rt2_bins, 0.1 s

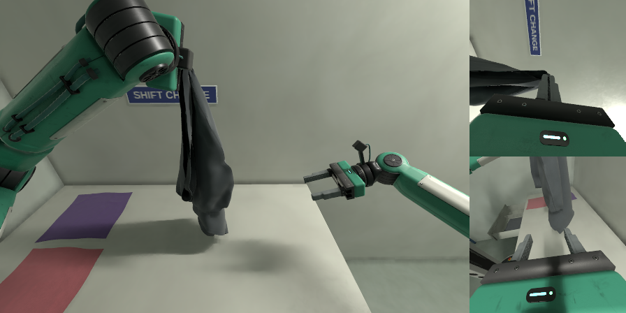R 585 -230 1138, 2 94 -34, 100 -2 1, 67. L 617 119 1470, 98 1 -20, 20 -18 96, 2. Base. Head 0 31. Camera 146 -2 1517, 85 0 -53, 0 -100 0

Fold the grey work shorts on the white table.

0 123 144 130 127 128 118 106 128 128 128 128 128 128 255 128 128 128 128 128
